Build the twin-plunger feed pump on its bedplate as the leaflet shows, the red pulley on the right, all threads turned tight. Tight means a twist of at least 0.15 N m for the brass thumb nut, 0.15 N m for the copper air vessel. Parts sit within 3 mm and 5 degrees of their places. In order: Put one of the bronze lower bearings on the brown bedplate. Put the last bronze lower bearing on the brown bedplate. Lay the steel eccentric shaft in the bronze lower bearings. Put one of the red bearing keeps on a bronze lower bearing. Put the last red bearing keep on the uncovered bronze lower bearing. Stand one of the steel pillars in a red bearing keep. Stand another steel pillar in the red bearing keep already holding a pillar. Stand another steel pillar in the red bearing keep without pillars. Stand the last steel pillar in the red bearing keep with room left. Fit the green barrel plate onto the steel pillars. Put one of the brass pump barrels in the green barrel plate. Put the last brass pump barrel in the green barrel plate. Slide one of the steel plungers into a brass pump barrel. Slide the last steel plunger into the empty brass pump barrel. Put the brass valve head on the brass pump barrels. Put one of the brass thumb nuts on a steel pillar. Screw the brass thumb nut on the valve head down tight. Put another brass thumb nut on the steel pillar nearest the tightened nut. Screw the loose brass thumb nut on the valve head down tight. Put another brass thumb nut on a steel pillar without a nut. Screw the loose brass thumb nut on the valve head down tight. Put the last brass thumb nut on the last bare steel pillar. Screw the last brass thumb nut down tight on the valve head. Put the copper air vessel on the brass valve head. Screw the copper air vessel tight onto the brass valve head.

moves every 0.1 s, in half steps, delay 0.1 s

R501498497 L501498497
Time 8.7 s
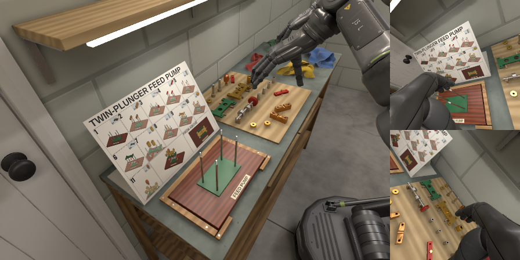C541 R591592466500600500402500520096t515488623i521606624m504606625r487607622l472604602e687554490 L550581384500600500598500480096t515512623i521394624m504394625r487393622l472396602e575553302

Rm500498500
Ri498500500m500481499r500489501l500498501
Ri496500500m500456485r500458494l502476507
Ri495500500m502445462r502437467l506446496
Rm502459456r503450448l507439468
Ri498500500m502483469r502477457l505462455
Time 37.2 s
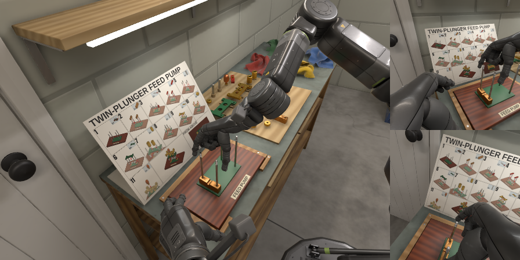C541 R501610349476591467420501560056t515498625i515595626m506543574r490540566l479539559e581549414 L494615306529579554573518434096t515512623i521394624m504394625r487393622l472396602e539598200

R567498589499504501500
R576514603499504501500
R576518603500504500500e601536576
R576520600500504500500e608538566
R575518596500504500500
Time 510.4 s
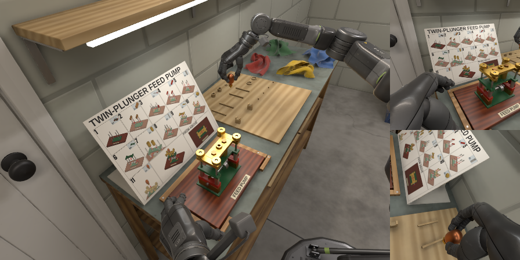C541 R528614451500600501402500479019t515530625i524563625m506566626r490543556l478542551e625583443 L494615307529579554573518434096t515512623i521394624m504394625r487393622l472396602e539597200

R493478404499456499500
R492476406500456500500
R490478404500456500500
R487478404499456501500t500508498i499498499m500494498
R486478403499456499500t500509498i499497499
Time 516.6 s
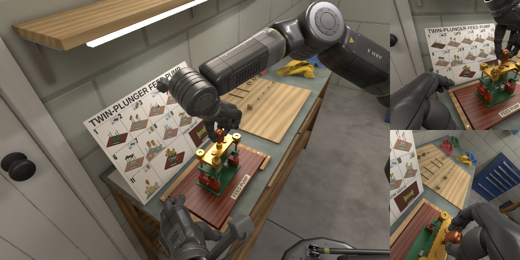C541 R508604359500600501564499577019t515529625i524563625m506565625r490543556l478542551e561546374 L494615307529579554573518434096t515512623i521394624m504394625r487393622l472396602e539597200

hold
Rt500509498i499497499m500495498
R508498500499492501500t500504499i500499499m500498499
R508498500499454501500t500499500i500501500m500501500
R506498500499412499500t499499500
R506498500499384499500t498499499i500502500m500503500
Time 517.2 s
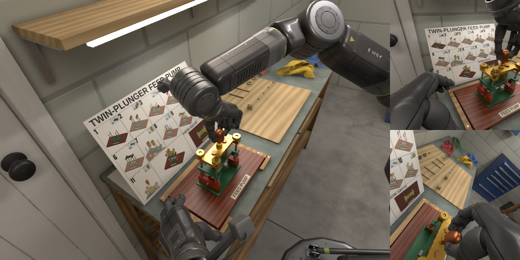C541 R509604359500600501550500587022t516527625i524564625m506565625r490543556l478542551e564543377 L494615307529579554573518434096t515512623i521394624m504394625r487393622l472396602e539597200

R503498503500378500500t499499499i500502500m500503500
R501498501499378501500t500497500i500503500m500504500
R500498500500378500500t500497500i500503500m500501500
R500496500499378501500t500497500i500502500r500499501l500500501
R501496501499380501500t500499500r500498503l500498503
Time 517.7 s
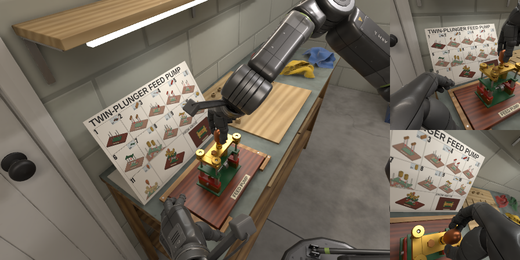C541 R509604359500600500455500589030t515524624i524568625m506569625r490543556l478542551e574539396 L494615307529579554573518434096t515512623i521394624m504394625r487393622l472396602e539597200

R503498503499380501500m500501500r500499503l501497504e555526602
R504498501500380500500r500499506l500499504
R503498500499382501500i500501500l500500502
R501498501499384501500t500501500r500500502l500500502e540562580
R500498503499392501500r500500502
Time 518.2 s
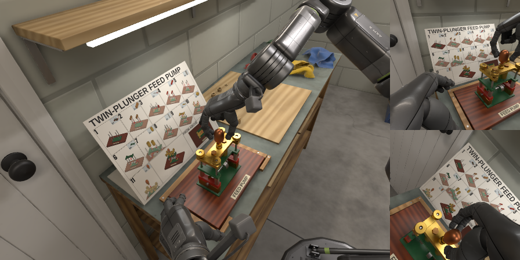C541 R509604359501600501402500520031t515523625i524569625m506570625r490541562l478540556e584546414 L494615307529579554573518434096t515512623i521394624m504394625r487393622l472396602e539597200

R500496503499396501500r500500502l500500502
R500496500497398500500e489590536
R500498500499398499500r500500502l501500502e468614523
R501500501499394499500
R501500501500390500500r500499501
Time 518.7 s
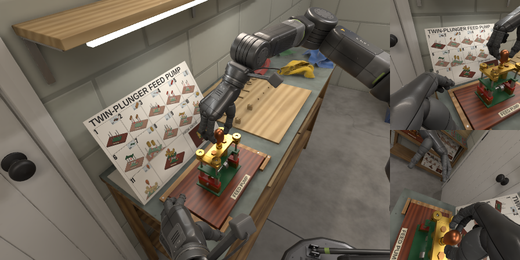C541 R508604359500600501427501431030t515524625i524570625m506570625r490541565l478540558e583569425 L494615307529579554573518434096t515512623i521394624m504394625r487393622l472396602e539597200

R503498500499382501500l500499501
R503498497500380500500
R503500497500392500500
R503498497500432500500
R503498500500472500500
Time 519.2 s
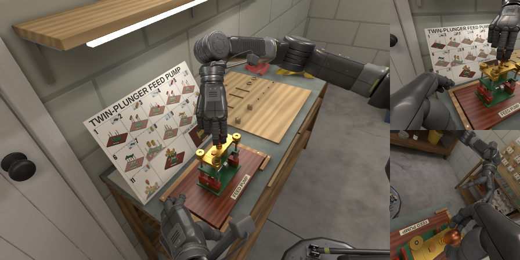C541 R508604359500600500510500400030t515524625i524570625m506570625r490540566l478539560e569577413 L494615307529579554573518434096t515512623i521394624m504394625r487393622l472396602e539597200

hold
hold
R502500504t500502500
Rt500506500i500496500m501496500
hold
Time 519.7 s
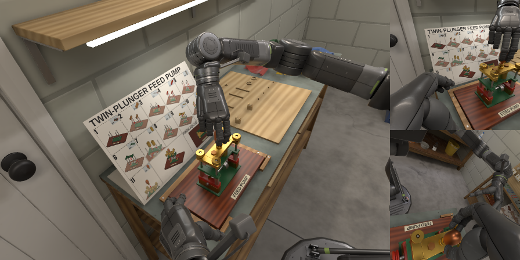C541 R509604359500600500516500401030t515524625i524570625m506570625r490540566l478539560e568577413 L494615307529579554573518434096t515512623i521394624m504394625r487393622l472396602e539597200

R503498503500508500500t500501500i499496500m500496500
R503498503500544500500t500502499i499500500m500501500
R503498503500586500500t501509497i499498499m500498499r500500499l501500499e558486558
R503498503500614500500t502515496i499495499m500495498r500500497l501500497
R504496501499618501500t502517495i499492498m500493498
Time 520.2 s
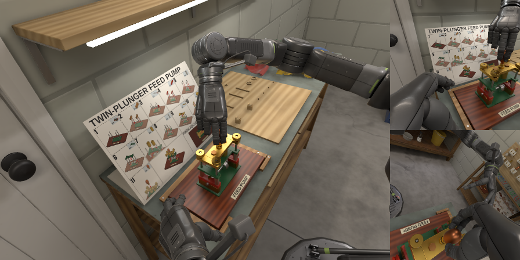C541 R508604360500600501489501401023t514529624i523567625m506567625r490540566l478539560e573576418 L494615307529579554573518434096t515512623i521394624m504394625r487393622l472396602e539597200

R504494498499616501500t503515496r500500497l501500497e561448537
R504496498499610501500i499491498r500500497l501501497
R504496498499606501500
R501496499499604501500m499494498r500500497l500500498
R501496499501606501500r500501497l500500498
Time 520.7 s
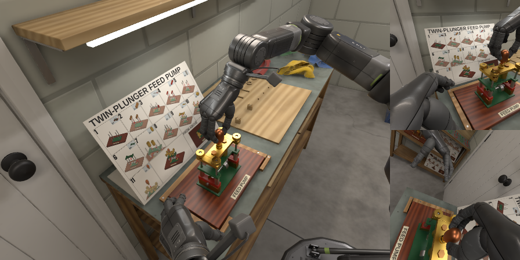C541 R509604360501600500410500457020t514531624i524566625m507565625r490540561l479540555e586563425 L494615307529579554573518434096t515512623i521394624m504394625r487393622l472396602e539598200

R501496499501612501500e471438449
R501496499501618501500
R501496499501622501500t504514496m500496498r500501498l500501499e448440417
R501496499500622500500e442446403
R501496501501624499500l500501499e445450395
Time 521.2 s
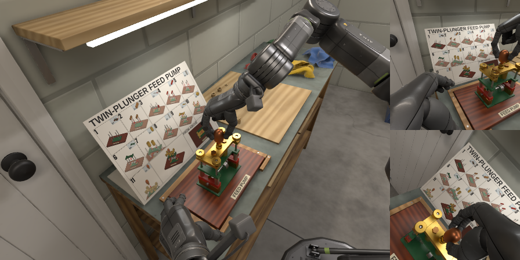C541 R509604360500600499408500538019t514531624i524566625m506564624r490541558l479540553e580552415 L494615307529579554573518434096t515512623i521394624m504394625r487393622l472396602e539597200

R501496501501622499500r499501499l500501499
R501498501503622500500e452472390
R501496501503622500500r499501499e453486394
R503496503501622499500e460490398
R503498503501622499500e462510414
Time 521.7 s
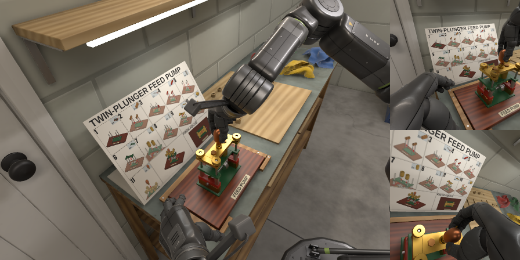C541 R509604359499600500492500600019t514530624i524566625m506564624r490542556l478542551e566544386 L494615306529579554573518434096t515512623i521394624m504394625r487393622l472396602e539597200

R503498503501622499500e464520421
R503498503501600499500e473520437
R503496503500558500500m500498499r500501500
R504496504500522500500
hold
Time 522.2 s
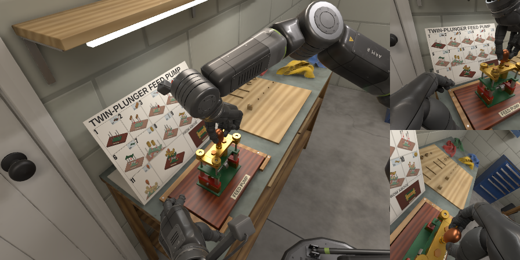C541 R508604359500600500562500579019t514530624i524566625m506564624r490543556l478542551e561546375 L494615306529579554573518434096t515512623i521394624m504394625r487393622l472396602e539597200

hold
Rt503512497i499494498m500498500
Rt501504499i500498499m500499500
Rt500499500i500501500m500501500
Rt500499500
Rt500499500i500502500m500503500
Rt501499500i500503500m500503500
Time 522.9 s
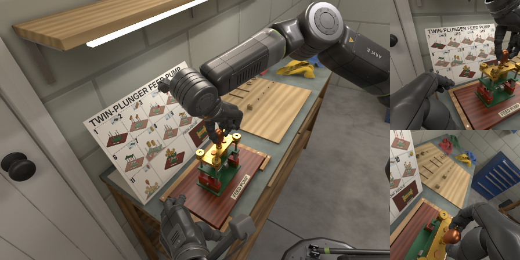C541 R509604359500600500563500577024t513527624i524566625m506565624r490543556l478542551e561546375 L494615307529579554573518434096t515512623i521394624m504394625r487393622l472396602e539597200

Ri500503500
Rm500500499
R501498501500494500500t501500499m500499500
R503498503500460500500e513480507
R503498503500418500500
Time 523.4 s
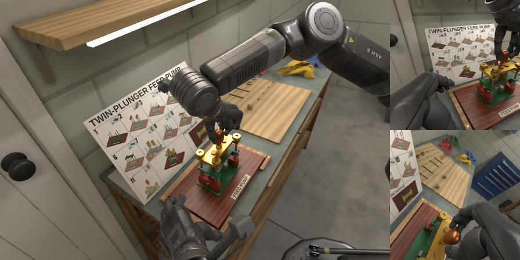C541 R509604360500600500563500578027t514525624i524569625m506567623r490543556l478542551e561546375 L494615307529579554573518434096t515512623i521394624m504394625r487393622l472396602e539597200

R504496501500390500500
R504496501500382500500e545462558
R503496503500380500500
R501498501500380500500t500499501m500502501r500500503l500499504e551480580
R501498501500380500500m500503501r500498506l500499503
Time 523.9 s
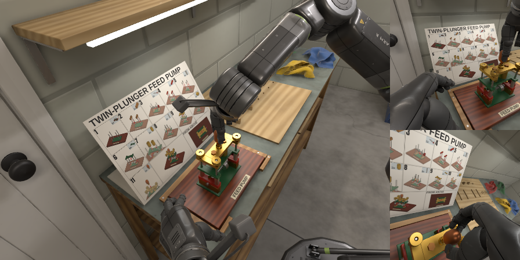C541 R509604360500600500475500597027t514525623i524569625m506566624r490543556l478542551e572537390 L494615307529579554573518434096t515512623i521394624m504394625r487393622l472396602e539597200

R501498501499380501500r500499504e556506598
R503496503499380501500r500498505l501498503
R503496503500382500500t501500500r500498504
R501498501500384500500l501499503e545552593
R501500501499386499500r500500502
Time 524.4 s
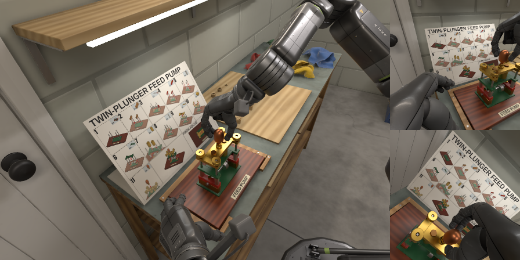C541 R509604360500600501409500541030t514524624i524569625m506569625r490540563l479539556e583540409 L494615307529579554573518434096t515512623i521394624m504394625r487393622l472396602e539597200

R500498503497392500500l500500502
R500498503497398500500
R500498503497402500500r500500501e495584541
R501500501499400499500l500500501e471608528 Le499498501
R500500503500398500500e451624509
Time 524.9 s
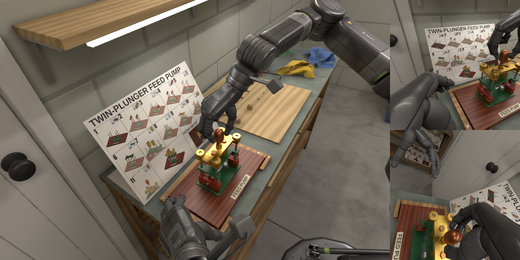C541 R509604359500600501415500448030t515524624i524569625m506569625r490540566l478539559e586561425 L494615307529579554573518434096t515512623i521394624m504394625r487393622l472396602e539597200

R500500503500390500500
R501500501500384500500
R503498497499380499500
R503498497499386499500
R503498497499424501500
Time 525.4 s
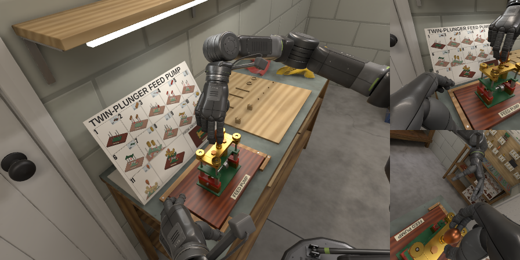C541 R508604360500600500491500400030t515524624i524569625m506569625r490540566l478539559e571577416 L494615307529579554573518434096t515512623i521394624m504394625r487393622l472396602e539597200

R503498500500464500500
hold
R504498501
hold
Rt500505500i500495500m501496500
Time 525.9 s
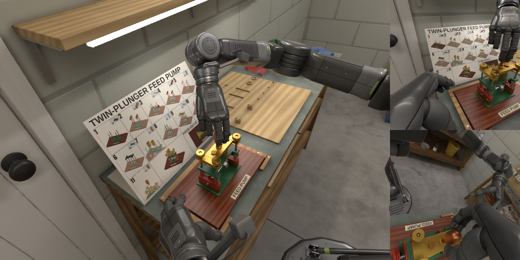C541 R509604360500600500516500401030t515524624i524569625m506569625r490540566l478539559e568578413 L494615307529579554573518434096t515512623i521394624m504394625r487393622l472396602e539597200

hold
Rt500505500i500495500m500496500
Rt500503499i499500500m500501500
R503498500500524500500t501509498i499498499m500498499r500500498l501501498
R501498501501566501500t501515496i499495498m500495498r500500497e546494548
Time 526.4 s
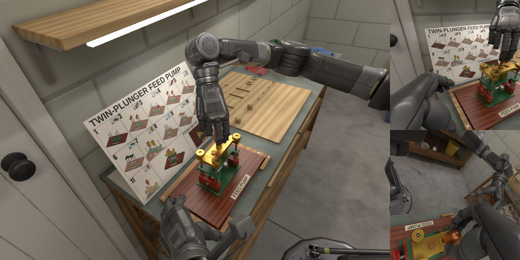C541 R508604359500600500515500401023t515527625i524565625m506566625r490540566l478539559e569578413 L494615307529579554573518434096t515512623i521394624m504394625r487393622l472396602e539597200

R503498503501604501500t501516495i499493498m500494498l501501497
R503496503499618501500t502517495i499491498m499493498r500500497
R504498501499618501500t502515496r500500497l501500498e564466548
R501498501499612501500r500500497l500500498
R501498501499606501500r500500497l500500498
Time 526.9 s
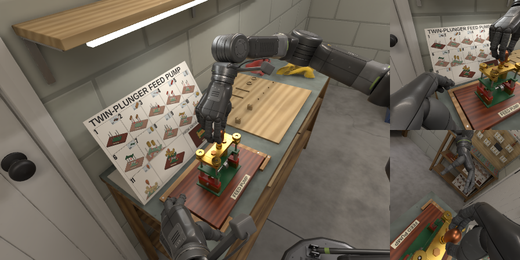C541 R509604360500600501437501423020t515530624i524565625m506565625r490540562l479540556e583571426 L494615307529579554573518434096t515512623i521394624m504394625r487393622l472396602e539597200

R501498501499604501500
R501498501500604500500t502514496i499492498m500494498r500501497l500501498e498448482
R503498500500612500500t502513496l500501498
R503498500500618500500t501512497m500495498r500501498l500501498e462440444
R503498500500620500500t501511497i498493498r500501498l500501498
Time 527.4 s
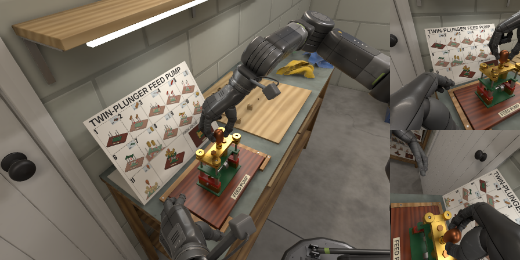C541 R509604360500600500400500501020t515530624i524565625m506565625r490541558l478541552e582559420 L494615307529579554573518434096t515512623i521394624m504394625r487393622l472396602e539597200

R501498501500620500500e444452419
R501498501500622500500r500501499
R501498501500622500500r500502499e445460400
R504500501501620499500e459446389
R503498503501620499500t502513496i499493498e463454387
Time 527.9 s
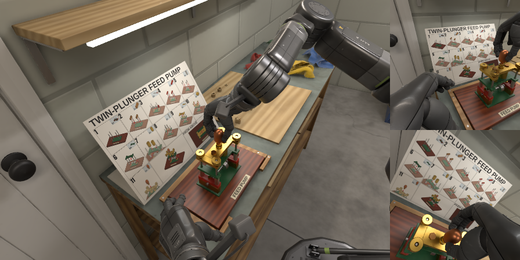C541 R509604359500600499438501578020t515529624i524565625m506564624r490542556l478542551e571551404 L494615307529579554573518434096t515512623i521394624m504394625r487393622l472396602e539597200

R504498501501620501500e469470395
R503498503500620500500e469486401
R503498503500620500500t501515496i499492498m500495498e468506414
R503498503500614500500t501516495e469518428
R504498501500580500500t501517495m500495498
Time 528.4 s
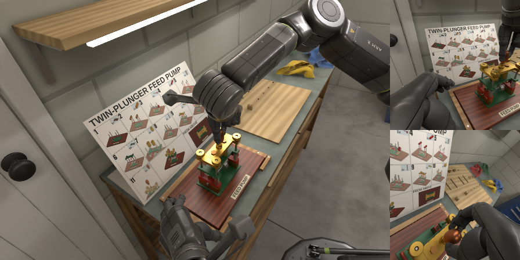C541 R509604359500600500541500591020t515529624i524564625m506564624r490543556l478542551e562545377 L494615307529579554573518434096t515512623i521394624m504394625r487393622l472396602e539597200

R504498501500538500500e492506476
Rt503516496
hold
hold
Rt501509498i499496499m500497499
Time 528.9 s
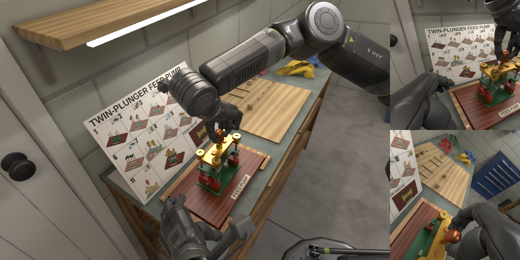C541 R509604359500600500564500577020t515529624i524564625m506564624r490543556l478542551e561546374 L494615307529579554573518434096t515512623i521394624m504394625r487393622l472396602e539597200

R503498503t500501500i500499500m500499500
Rt500499500i500501500m500501500
Rt500499500i500502500m500502500
Rt500499500i500503500m500503500
Rt500498499i500503500m500503500
hold
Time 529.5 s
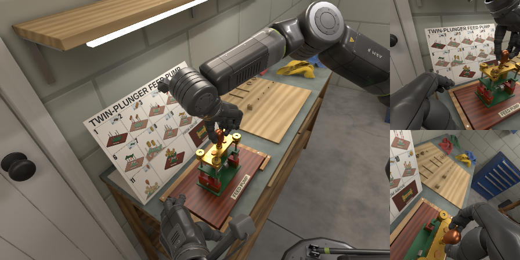C541 R509604359500600500563500577027t515525625i524568625m506567625r490543556l478542551e561546374 L494615307529579554573518434096t515512623i521394624m504394625r487393622l472396602e539597200

hold
R501498501500480500500t500499500i500501500r500498504l500499503
R501498501500438500500m500501501
R503498503500400500500i499501500r500498507l501498506e535460535
R504496501499384501500l500499504
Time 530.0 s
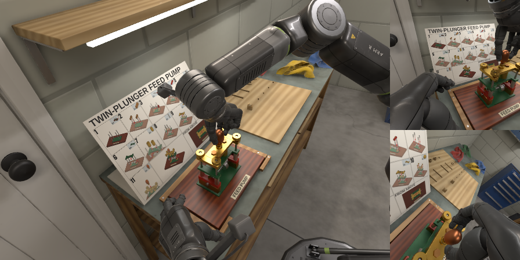C541 R508605359500600500533500594030t514524624i524569625m506569625r490541560l478540554e564542378 L494615307529579554573518434096t515512623i521394624m504394625r487393622l472396602e539597200

R504496501499382501500l500500503
R501496501499380501500r500500502l500500502e550474576
R503498503501378501500m501501500r500500502
R503498503501380501500
R503498500500382500500r500500502l501500501e552516600
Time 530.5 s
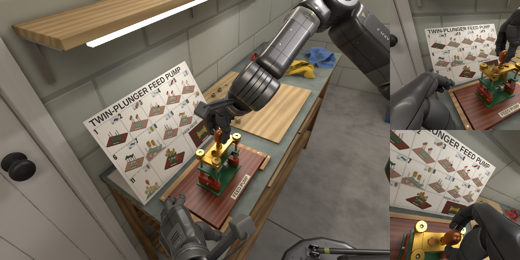C541 R509604360500600500439500579031t514524624i523570625m507570626r490541565l478540558e576537397 L494615307529579554573518434096t515512623i521394624m504394625r487393622l472396602e539597200

R501498501500382500500
R501498501500382500500e551544598
R503500503499384501500
R502498504497388500500l500499501
R502498504497396500500e521566560
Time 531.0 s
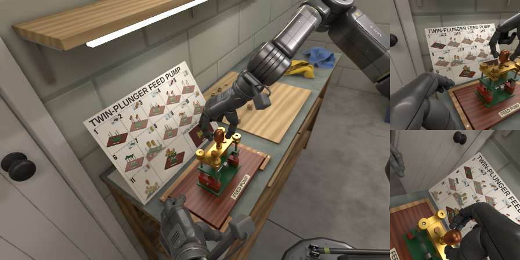C541 R509604359500600501400500494031t514524624i523570625m507570626r490541566l479539559e587548419 L494615307529579554573518434096t515512623i521394624m504394625r487393622l472396602e539597200

R500498503499400499500
R500498500500402500500e482592532
R500500500500400500500e461622521
R500500503499394499500e445626501
R502500504499388499500
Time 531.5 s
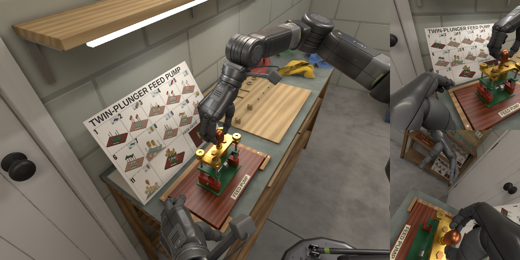C541 R508604359500600501431501428031t514524624i523570625m507570626r490541566l479539560e585565425 L494615307529579554573518434096t515512623i521394624m504394625r487393622l472396602e539597200

R503500500499380499500
R503498497500378500500
R504498496499402501500
R503498497500446500500
hold
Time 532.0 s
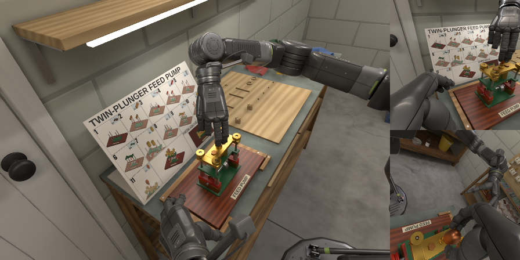C541 R508604359500600499514499401031t514524624i523570625m507570626r490541566l479539560e568578413 L494615306529579554573518434096t515512623i521394624m504394625r487393622l472396602e539597200

hold
R503498503500500500500
hold
hold
R503498500t501502501i500497500m500497500
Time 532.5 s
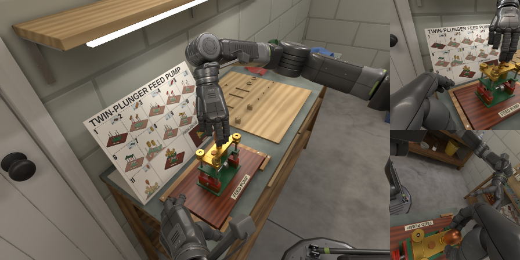C541 R508604359500600500516500401031t514524624i523570625m507570626r490541566l479539560e568578413 L494615307529579554573518434096t515512623i521394624m504394625r487393622l472396602e539597200

Rt501504501i500495500m500494500
Rt500504500i500495500
R501498501501508501500i500499500m499498500
R501498501501544501500t500508498i500497499m499497498r500500499l500501499e528494531
R503498503500586500500t501512497i499495499m499495498r500500497l501500497
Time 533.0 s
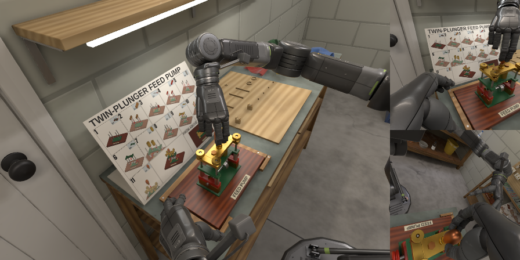C541 R508605359500600501506501400022t515527624i524565625m506565625r490541566l479539560e569578415 L494615307529579554573518434096t515512623i521394624m504394625r487393622l472396602e539597200

R504496504500612500500t501513497i499494499m500495498l501500497e572478566
R504496501499618501500t503512497i499493498m500495498r500500497l501500497
R503496500499614501500t503513497i499492498m500494498r500500497l500500497
R503496500499608501500i499492497e539454520
R503496500499606501500t503512497i499493498r499500497l500500498
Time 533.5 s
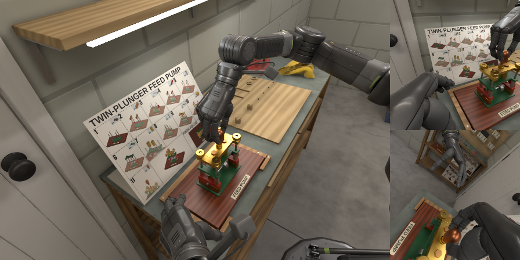C541 R509605360501600500424501435020t514529624i524565625m506564625r491540561l479539555e584571426 L494615307529579554573518434096t515512623i521394624m504394625r487393622l472396602e539597200

R503496500500604500500t503510497i499494498m500495498r499500497l500501498
R503496500500608500500m500496498l500501498
R501496499501614501500t503509498r500501497l500501498e468442452
R501496499501618501500
R501496499501620501500t503511497i499493498l500501499e444444419
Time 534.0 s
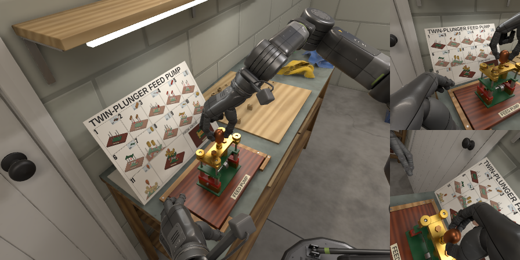C541 R509605360501600499401501510020t514529624i524565625m506564624r490541558l478540552e583561422 L494615307529579554573518434096t515512623i521394624m504394625r487393622l472396602e539597200

R501498499500622500500t503512497m500495499r500501499l500501499
R500496500503622500500l500501499e438464402
R501498499503620497500r500501499e447456392
R503498500503622497500e457448382
R503498500501622499500t504511497i499494498m500496498r500501499e466458387
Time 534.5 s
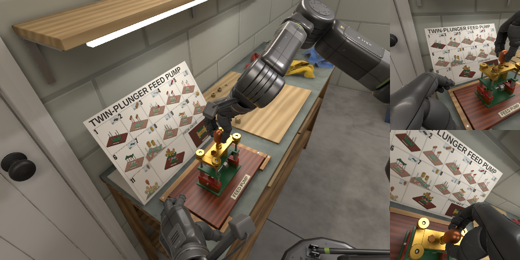C541 R509605359500600499454501589020t514529624i524564625m506563625r490542556l478541551e570550402 L494615307529579554573518434096t515512623i521394624m504394625r487393622l472396602e539597200

R501498501503622500500e467478394
R501498501501622499500t503510498m500497499e466496401
R501496501501622499500t503511497m500497499e470512418
R501496501500602500500t503513497m500496499e475516436
R503496503500560500500
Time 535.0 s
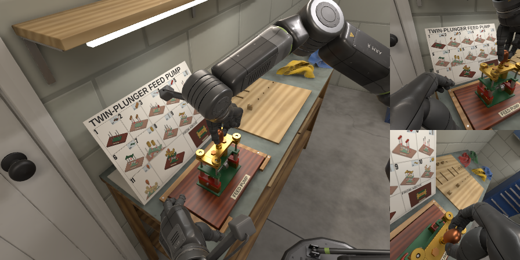C541 R508605359500600500555500583020t515529624i524564625m506563625r490543556l478542551e561546376 L494615306529579554573518434096t515512623i521394624m504394625r487393622l472396602e539597200

hold
Rt504512497
hold
Rt503509498i499495499m500497499
Rt501504500i499498500m500499500
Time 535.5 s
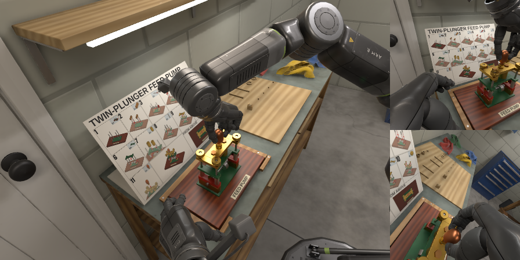C541 R509604359499600500563500577022t514527625i524565625m506563625r490543556l478542551e561546375 L494615307529579554573518434096t515512623i521394624m504394625r487393622l472396602e539597200

Rt499500500i500501500m500501500
R503498500t500499500
Rt500499500i500502500m500502500
Rt501498500i500503500m500503500
Rt501497500i500503500m500504500
Ri500501500
Ri500501500m500502500r500499502l500499501
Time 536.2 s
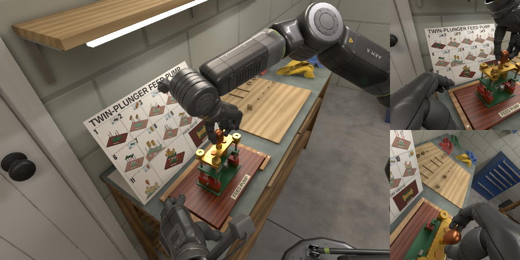C541 R509605359500600500563500578028t515524625i524568625m506567625r490543556l478542551e561546375 L494615307529579554573518434096t515512623i521394624m504394625r487393622l472396602e539597200

Rr500498506l501498505
R503498503500496500500t500500499i500501500m500501500r500499504l500499504
R503498503500460500500r500499507l501499506
R503498503500418500500e529462524
R504496501500388500500r500499505l501499504
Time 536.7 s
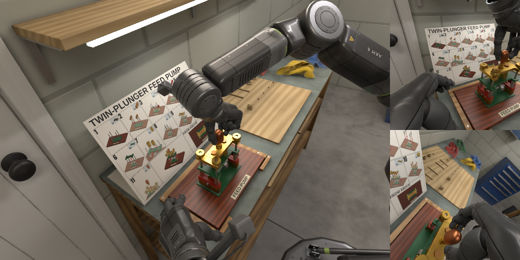C541 R508605359500600500542500591030t515524624i524569625m506569625r490540564l479539557e563543377 L494615307529579554573518434096t515512623i521394624m504394625r487393622l472396602e539597200

R504496501500382500500l500500502
R503496503500380500500e547472570
R500498503500380500500
R501496501499380501500e553492590
R503498500499382501500
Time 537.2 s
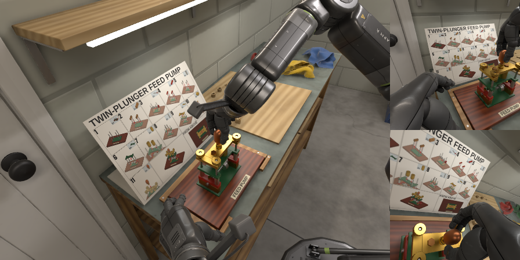C541 R508605360501600500456500590030t515524624i524569625m506569625r490540566l479539559e572537389 L494615307529579554573518434096t515512623i521394624m504394625r487393622l472396602e539597200

R504496501499382501500e555522602
R503500503500382500500
R502498504500382500500e548550593
R502498504499384501500
R500498503499392501500
